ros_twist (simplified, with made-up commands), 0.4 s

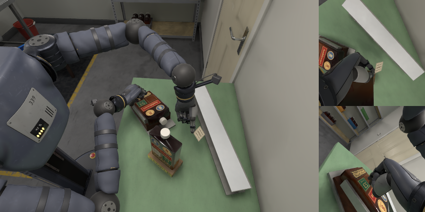R 368 253 114, 45 31 -84, 22 87 44, 0, tips 21 44 81, 18 48 125, 6 44 75, -10 40 66, -22 39 60. L 595 75 161, 19 -75 -64, -2 -65 76, 0, tips 12 -47 122, 17 -54 125, 7 -45 63, -10 -43 56, -22 -42 51. Camera 508 -240 726, -7 59 -80, 100 8 -3

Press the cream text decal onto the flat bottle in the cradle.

right_twist: {linear: {x: 0.000, y: 0.000, z: 0.000}, angular: {x: 0.00, y: 0.00, z: 0.00}}
right_gripper: {position: 0.000}
right_thumb: {thumb_x: 0.000, thumb_y: 0.000, thumb_z: 0.000}
right_index: {index_x: 0.000, index_y: 0.000, index_z: 0.000}
right_middle: {middle_x: 0.000, middle_y: 0.000, middle_z: 0.000}
right_ring: {ring_x: 0.000, ring_y: 0.000, ring_z: 0.000}
right_little: {little_x: 0.000, little_y: 0.000, little_z: 0.000}
left_twist: {linear: {x: -0.151, y: 0.191, z: 0.000}, angular: {x: -0.04, y: -0.13, z: -0.61}}
left_gripper: {position: 0.000}
left_thumb: {thumb_x: -0.001, thumb_y: -0.003, thumb_z: 0.000}
left_index: {index_x: 0.000, index_y: 0.000, index_z: 0.000}
left_middle: {middle_x: 0.000, middle_y: 0.000, middle_z: 0.000}
left_ring: {ring_x: 0.000, ring_y: 0.000, ring_z: 0.000}
left_little: {little_x: 0.000, little_y: 0.000, little_z: 0.000}
